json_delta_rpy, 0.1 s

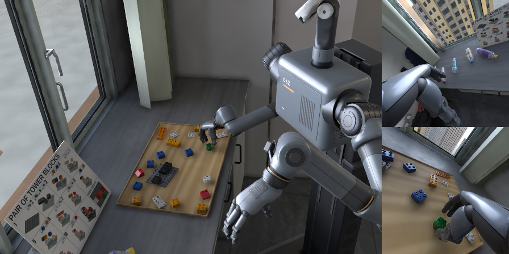R 242 -473 42, 1 0 -100, 26 -96 0, 40, tips 17 18 123, 26 75 125, 6 75 124, -13 40 66. L 511 326 424, 0 0 -100, -100 0 0, 96, tips 17 13 122, 29 -106 123, 6 -107 125, -18 -107 121. Base. Camera 899 954 1240, -31 -76 -58, -91 42 -7

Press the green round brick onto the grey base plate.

{"right": {"position": {"x": -0.1, "y": 0.4, "z": -4.0}, "grip": 0.34, "index": {"index_x": -0.1, "index_y": -1.4, "index_z": 0.0}, "middle": {"middle_x": 0.0, "middle_y": -1.3, "middle_z": 0.0}}}
